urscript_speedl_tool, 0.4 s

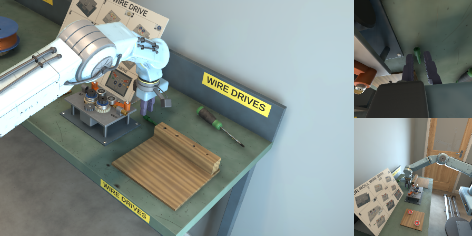R -4 678 954, -1 100 0, 62 0 78, 21. Base. Camera 707, 8 59 81, 99 -14 0

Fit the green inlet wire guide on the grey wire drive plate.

speedl(in_tool([-0.001, 0.002, 0.049, -0.01, -0.02, 0.00]), a=5)
rq_move(182)
set_base([0.000, 0.000, 0.000])
